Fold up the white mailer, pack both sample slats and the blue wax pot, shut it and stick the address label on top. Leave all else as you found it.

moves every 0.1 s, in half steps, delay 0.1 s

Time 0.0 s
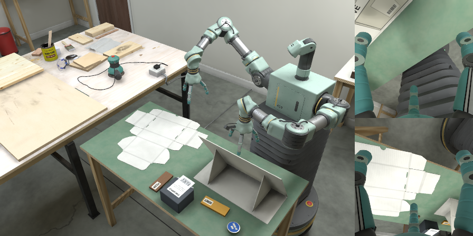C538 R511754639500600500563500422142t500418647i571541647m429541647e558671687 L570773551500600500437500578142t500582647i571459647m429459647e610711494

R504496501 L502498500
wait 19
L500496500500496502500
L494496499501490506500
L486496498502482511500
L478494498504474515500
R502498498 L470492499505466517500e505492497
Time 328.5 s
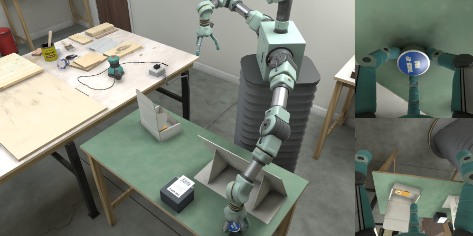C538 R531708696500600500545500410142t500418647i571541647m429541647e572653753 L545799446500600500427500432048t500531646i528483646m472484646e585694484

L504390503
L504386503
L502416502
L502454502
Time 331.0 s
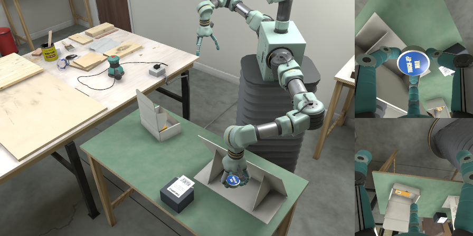C538 R531708696500600500545500410142t500418647i571541647m429541647e572653753 L542738462499600499422499437048t500531646i528483646m472484646e611672477

L486412585500510498500
L480442604500512500500
L477470622500516500500
L475486634500518500500
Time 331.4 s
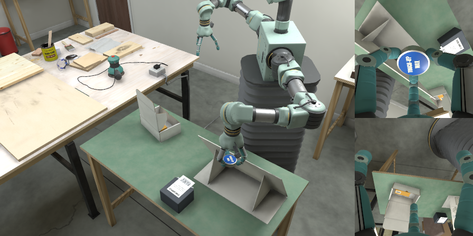C538 R531708696500600500545500410142t500418647i571541647m429541647e572653753 L540722475500600500419499442048t500531646i528483646m472484646e610671477

L474496638500518498500
L474498640502516498500
L472498639502516500500
L474496640502516500500
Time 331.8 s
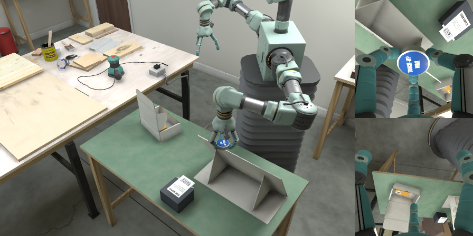C538 R531708696500600500545500410142t500418647i571541647m429541647e572653753 L535721497500600499413500450048t500531646i528483646m472484646e602672478

Re498502500 L474496640500518500500e401512520
L474496640500518500500
L472496639500518500500
L472496639502518500500
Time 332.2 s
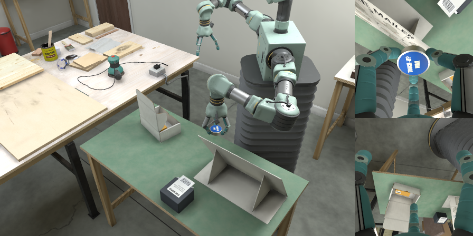C538 R531708696500600500545500410142t500418647i571541647m429541647e572653753 L531721518500600499409500458048t500531646i528483646m472484646e586674481

L474498640502518500500
L474498640502518500500m535522477
L474498638500516500500
L474496638500516500500
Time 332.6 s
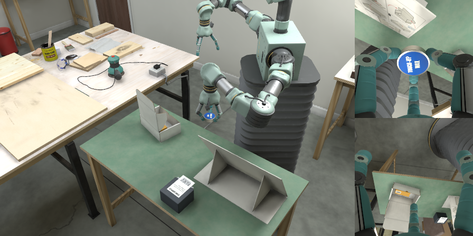C538 R531708696500600500545500411142t500418647i571541647m429541647e572653753 L525721545500600500405500469048t500531646i528483646m472484646e566676490

L474496638500518500500
L474496640502518500500
L472496639502518500500
L472498637502516500500
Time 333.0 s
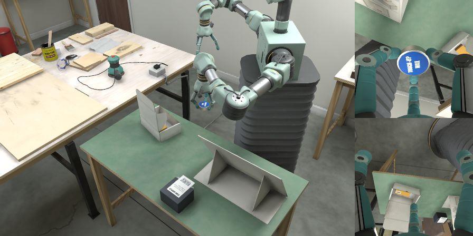C538 R531708697500600500545500411142t500418647i571541647m429541647e572653753 L520721568500600499402500479048t500531646i528483646m472484645e546678505

L472498637500516500500
L474498638500518500500
L474496638502518502500
L475494636502518502500
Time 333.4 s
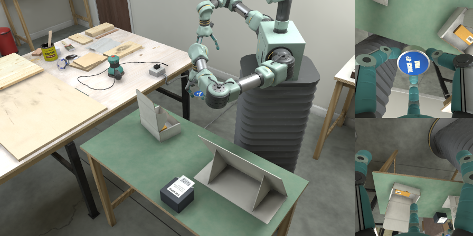C538 R531708697500600500545500411142t500418647i571541647m429541647e572653753 L515721592501600499401500488048t500531646i528483646m472484645e531677526

L475492636502516502500
L475488636502516500500
L473486635502518500500e471486635
L474484627502518500500e480488630
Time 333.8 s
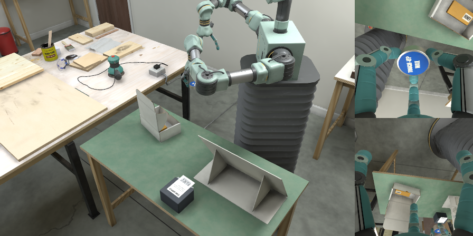C538 R531708697500600500545500411142t500418647i571541647m429541647e573653753 L510720615500600499400500498048t500531646i528483646m472484645e523675548

L483488588
L495492544
hold
hold
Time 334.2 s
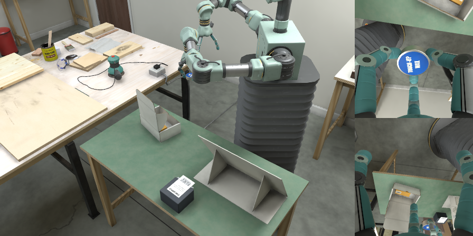C538 R531708697500600500545500410142t500418647i571541647m429541647e572653753 L507718633501600500400501506048t500531646i528483646m472484645e520673565

hold
hold
R502498500
L502498500
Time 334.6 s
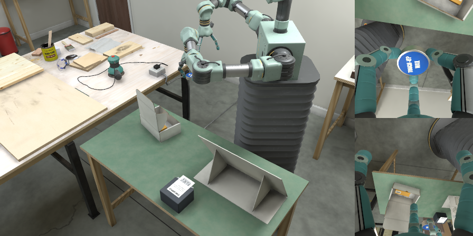C538 R531708697500600500545500411142t500418647i571541647m429541647e572653753 L507718632500600500400500506048t500531646i528483646m472484645e520673565

L501498496
hold
hold
L503498496
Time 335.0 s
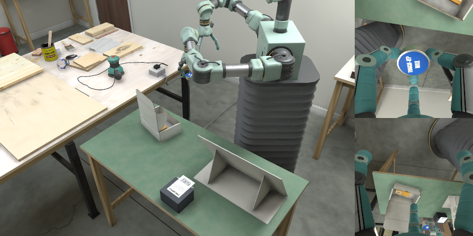C538 R531708697500600500545500410142t500418647i571541647m429541647e572653753 L507718633500600500400500506048t500531646i528483646m472484645e520673565

hold
hold
hold
B501496504
B504489512
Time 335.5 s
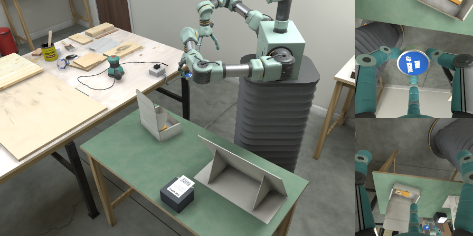C538 R531708697500600500545500411142t500418647i571541647m429541647e572653753 L507718633500600500400500506048t500531646i528483646m472484645e520673565

B507480521
Lt500471487i465523478 B511472530
B514464537
B517457545
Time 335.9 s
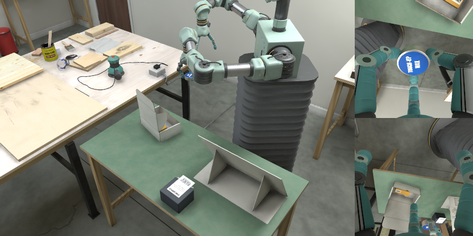C538 R527708697500600500548500412142t500418647i571541647m429541647e563653758 L505718632500600501400500502048t500531646i528483646m472484645e521674567

B519452551
B521447557
B523444561
B525441564
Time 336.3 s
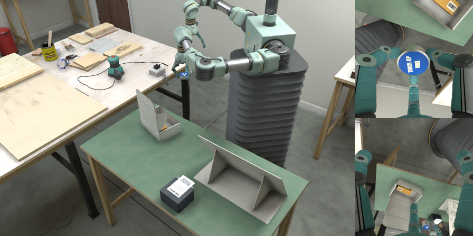C538 R508708704500600500561500421142t500418647i571541647m429541647e538653767 L497718636500600500401500487048t500531646i528484646m472484645e523674572

B526439565
B526438566
B525439566
B524441564
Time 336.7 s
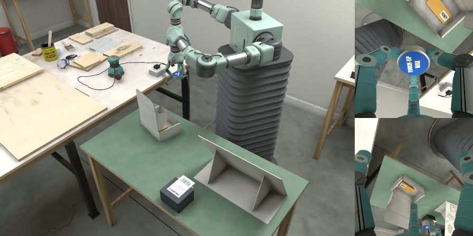C538 R489708706500600500573500432142t500418647i571541647m429541647e503653773 L488718637500600500404500471048t500531646i528484646m472484645e525674579

B523443560
B522447555
B519453550
B516460544
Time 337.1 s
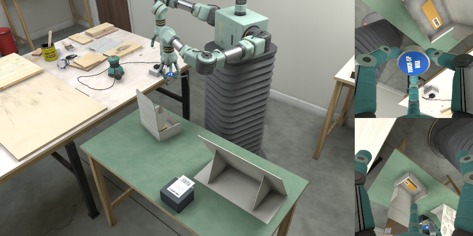C538 R467708704500600500584500446142t500418647i571541647m429541647e470653773 L479718637500600500411500454048t500531646i528484646m472484645e525674586

B513466537
B510473529
B507481520
B504490511
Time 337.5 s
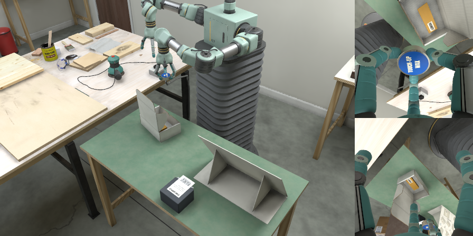C538 R451708701501600500590500457142t500418647i571541647m429541647e449653770 L472718635500600500418500443048t500531646i528484646m472484645e525674589

hold
hold
hold
hold
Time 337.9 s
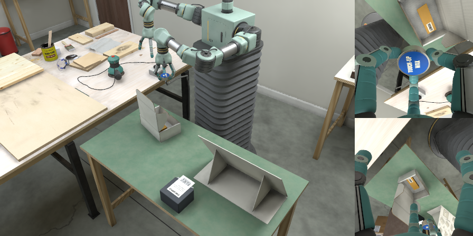C538 R449708700500600500591500459142t500418647i571541647m429541647e446653769 L471718634500600500419500442048t500531646i528484646m472484645e525674590

hold
hold
hold
hold
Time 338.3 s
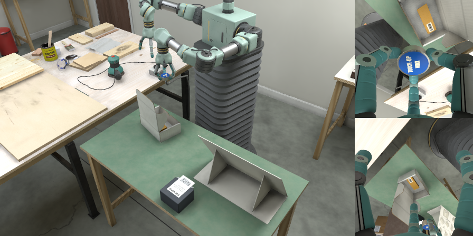C538 R449708700500600500591500459142t500418647i571541647m429541647e446653770 L471718635500600500419500442048t500531646i528484646m472484645e525673591

hold
hold
R504502501 L504502501
R502512500e498516498 L502512500e497516504
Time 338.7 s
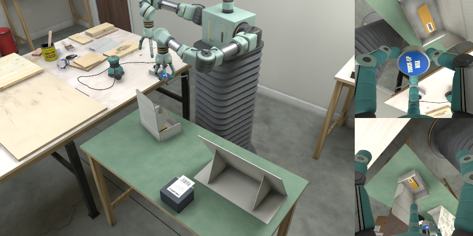C538 R449708700500600500591500459142t500418647i571541647m429541647e446653770 L471718634500600500419500442048t500531646i528484646m472484645e525673591

R502526502e498530498 L502526502e497528504
R502540500e499544496 L504540501e498544502
R502550498e499554496 L504550501e498552502
R504560499e499560496 L504560499e500562502
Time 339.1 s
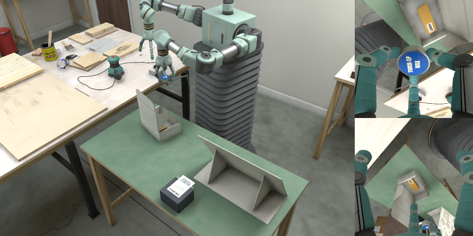C538 R449712700500600500591500459142t500418647i571541647m429541647e446657770 L471722635500600500419500442048t500531646i528484646m472484645e525677591

R504562499e497564495 L504564499e498564502
R504556499e499558496 L504556499e498558502
R504552501e499556496 L504552501e498556502
R504552501e499556496 L504552501e498556502
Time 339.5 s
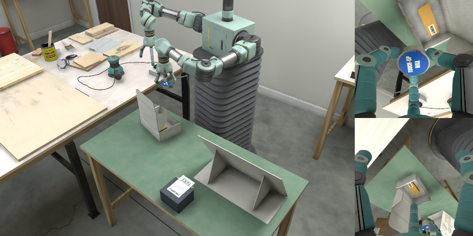C538 R449723700500600500591500459142t500418647i571541647m429541647e446667770 L471733635500600500419500442048t500531646i528484646m472484645e525688591

R504550501e499556496 L504550501e498556502
R504550499e499556496 L502550498e498554502
R504550499e499556496 L502550498e498554502
R504552499e499556496 L504552499e498556502
